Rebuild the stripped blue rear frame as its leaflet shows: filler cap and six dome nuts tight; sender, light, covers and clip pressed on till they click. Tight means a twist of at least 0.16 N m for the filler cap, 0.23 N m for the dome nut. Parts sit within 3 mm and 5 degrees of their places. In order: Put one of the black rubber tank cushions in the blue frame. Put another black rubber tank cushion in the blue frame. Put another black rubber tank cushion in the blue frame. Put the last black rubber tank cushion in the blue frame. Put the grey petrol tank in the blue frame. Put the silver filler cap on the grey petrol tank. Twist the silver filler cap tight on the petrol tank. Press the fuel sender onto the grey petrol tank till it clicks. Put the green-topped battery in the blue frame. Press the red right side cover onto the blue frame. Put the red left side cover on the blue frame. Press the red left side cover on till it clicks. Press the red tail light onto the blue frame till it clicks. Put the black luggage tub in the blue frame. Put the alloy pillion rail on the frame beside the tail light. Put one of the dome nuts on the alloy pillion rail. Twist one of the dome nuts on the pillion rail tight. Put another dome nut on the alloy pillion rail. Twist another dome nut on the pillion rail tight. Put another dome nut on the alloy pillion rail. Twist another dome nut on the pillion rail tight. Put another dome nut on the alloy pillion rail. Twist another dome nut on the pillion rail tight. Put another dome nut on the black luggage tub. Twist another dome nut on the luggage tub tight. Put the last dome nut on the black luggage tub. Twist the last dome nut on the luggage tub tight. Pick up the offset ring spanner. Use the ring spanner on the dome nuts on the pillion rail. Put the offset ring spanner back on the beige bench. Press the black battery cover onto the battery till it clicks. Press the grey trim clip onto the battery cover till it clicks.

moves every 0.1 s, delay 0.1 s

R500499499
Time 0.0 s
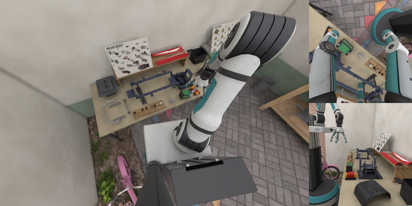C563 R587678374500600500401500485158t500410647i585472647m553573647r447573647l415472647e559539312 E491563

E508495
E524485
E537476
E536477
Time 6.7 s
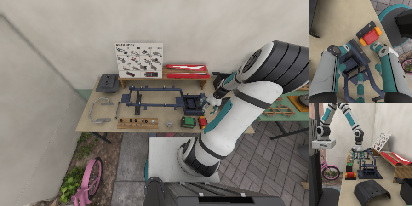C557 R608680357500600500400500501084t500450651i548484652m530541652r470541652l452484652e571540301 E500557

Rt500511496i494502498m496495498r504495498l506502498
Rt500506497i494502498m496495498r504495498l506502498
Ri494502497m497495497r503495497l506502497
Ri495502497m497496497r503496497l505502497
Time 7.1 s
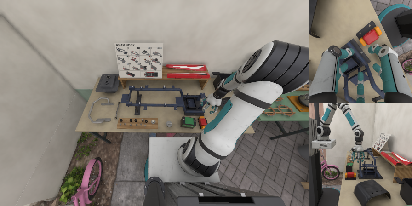C557 R608680357500600500400500501068t500461647i542486649m525535649r475535649l458486649e571540301 E500557

R500499498i496501498m498497498r502497498l504501498
R499498498
hold
hold
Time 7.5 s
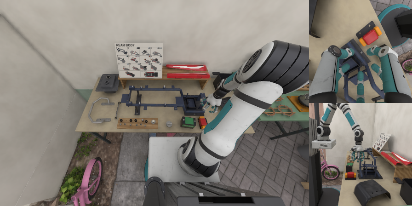C557 R608679356500600500400500501062t500461647i537488647m523532647r477532647l463488647e570540300 E500557

hold
R486498498t500504500i496502500m498497500r502497500l504502500
R469497497500499500500t500505500i495502500m497495500r503495500l505502500
R454496497t500505500i495502500r503495500l505502500
R446496496500499500500t500505500i495502500m497496500r503496500l505502500
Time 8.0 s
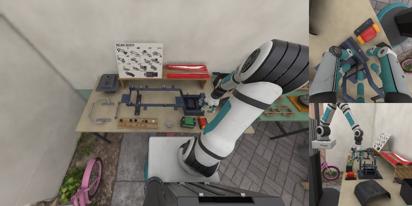C557 R601679356500600500400500501056t500464647i534489647m521529647r479529647l466489647e567539299 E500557

R441495496t500507498i491503497m494492497r506492497l509503497
R438495496500498501500t500501500i498500500m499499500r501499500l502500500
R437495496t500500501m500500501
R438495496500498501500t500499501i502499501m501502501r499502501l498499501
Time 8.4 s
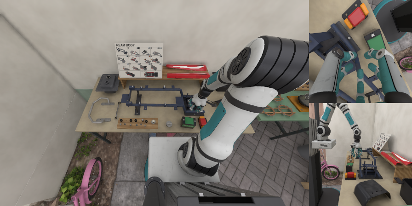C557 R577677355501600500400501499042t500470646i527491646m517523646r483523646l473491646e557535295 E500557

R438495496
R438495496500499501500
R438496496500498501500
R438496496
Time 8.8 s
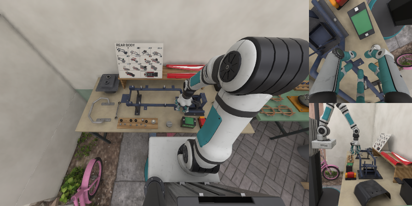C557 R547675354501600500400501497045t500469647i529490647m518525647r482525647l471490647e545532291 E500557

R437497496500499501500
R437498496500499501500
R438499496500498502500
R438499497500498502500
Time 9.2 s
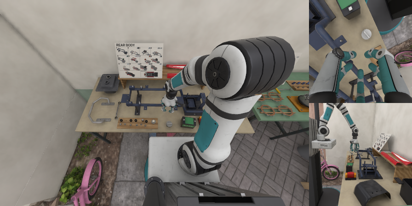C557 R524674353502600500400502495045t500469647i529490647m518525647r482525647l471490647e539533290 E500557

R438499497
R438500497500499501500
R438499497500498501500
R437499497
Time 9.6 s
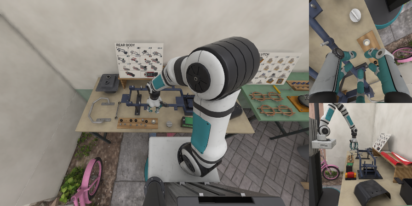C557 R497674352501600500400501493045t500469647i529490647m518525647r482525647l471490647e529535293 E500557

R437499497500498501500
R438500496
R438499496500499501500
R438499497500499501500
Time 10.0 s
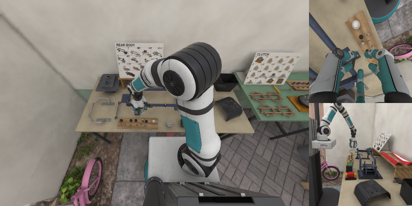C557 R470674351501600500400501490045t500469647i529490647m518525647r482525647l471490647e517540296 E500557

R438499497500498501500
R439500496
R442503496500498502500
R447508496
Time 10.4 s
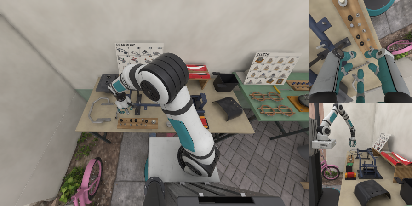C557 R440675349501600500401501488045t500469647i529490647m518525647r482525647l471490647e501550299 E500557

R459519497500499501500
R472532498
R486545499
R495553499
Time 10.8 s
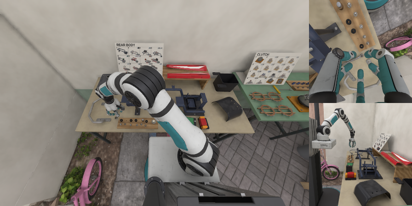C557 R425683349501600500401501487045t500469647i529490647m518525647r482525647l471490647e492559302 E500557

R500552499
R501545499
R502535499
R502526499
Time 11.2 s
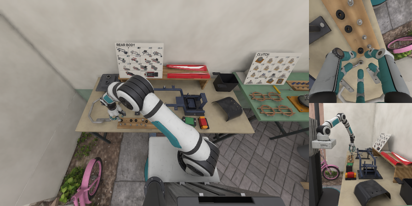C557 R423704349501600500401501487045t500469647i529490647m518525647r482525647l471490647e484571306 E500557

R501517499
R501511499
R501505499
hold
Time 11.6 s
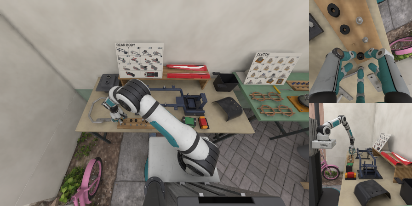C557 R424713349500600500401500487045t500469647i529490647m518525647r482525647l471490647e482577308 E500557

hold
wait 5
R502498500
hold
hold
